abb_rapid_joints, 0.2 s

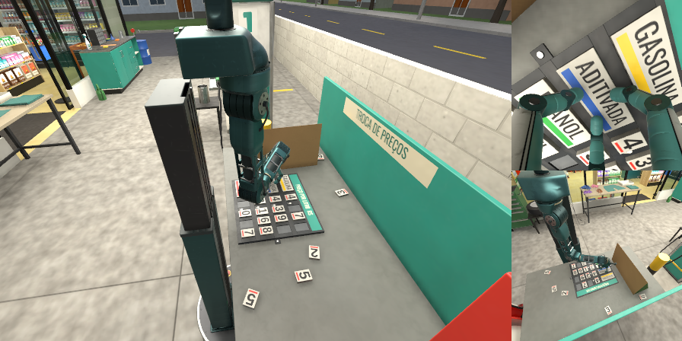R joints -54 -3 105 36 -84 116, 205 286 26, 0 1 -100, 50 -86 -1, 42, tips 0 -29 152, 25 14 151, -26 15 151. Torso joints 812. Base. Camera 22 -645 819, 10 79 -60, 99 -14 -2
MoveAbsJ [-54.3,-3.3,105.4,36.3,-84.2,116.2], vmax, fine, tool0;
g_MoveTo 42.0;
Set_thumb [0.0,-29.2,151.8];
Set_index [25.1,14.5,151.3];
Set_middle [-25.7,14.8,151.3];
Set_torso [811.6];
Set_base [0.0,0.0,0.0];

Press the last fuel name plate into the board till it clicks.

MoveAbsJ [-54.5,-3.1,102.5,36.3,-82.4,115.0], vmax, fine, tool0;
g_MoveTo 41.0;
Set_thumb [0.0,-28.2,152.0];
Set_index [23.6,13.5,151.7];
Set_middle [-23.7,13.8,151.9];
Set_torso [810.2];
